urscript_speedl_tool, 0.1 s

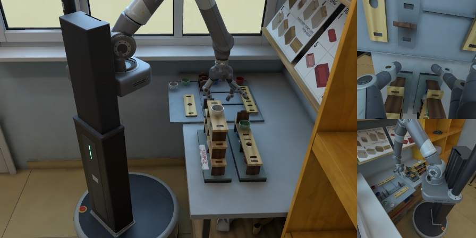R 210 881 1429, 1 100 -6, 99 -1 12, 67, tips 0 -46 175, 30 122 159, 0 44 178, -30 124 157. Base. Camera 1015, 1 58 82, 100 -1 0

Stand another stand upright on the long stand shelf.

speedl(in_tool([0.194, -0.068, 0.054, 0.03, 0.15, 0.18]), a=5)
rq_move(142)
set_thumb([0.000, 0.000, 0.000])
set_index([0.000, 0.000, 0.000])
set_middle([0.000, 0.000, 0.000])
set_ring([0.000, 0.000, 0.000])
set_base([0.000, 0.000, 0.00])
